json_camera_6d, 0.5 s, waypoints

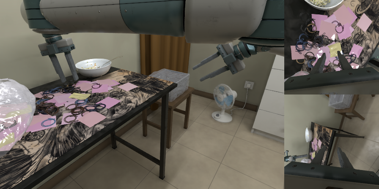R 256 -96 786, -67 38 64, 55 83 8, 50. L -325 -72 789, 19 88 44, 98 -13 -15, 50. Camera 1136, -2 -89 -46
{"right": {"position": [0.256, -0.096, 0.786], "rotation": [0.497, -0.406, 0.767, 0.550, 0.831, 0.083], "gripper": 0.050}, "left": {"position": [-0.325, -0.072, 0.789], "rotation": [0.080, -0.457, 0.886, 0.979, -0.129, -0.155], "gripper": 0.050}}

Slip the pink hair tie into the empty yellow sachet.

{"right": {"position": [0.256, -0.096, 0.787], "rotation": [0.497, -0.406, 0.767, 0.550, 0.831, 0.083], "gripper": 0.050}, "left": {"position": [-0.325, -0.082, 0.783], "rotation": [0.079, -0.457, 0.886, 0.984, -0.109, -0.144], "gripper": 0.050}}
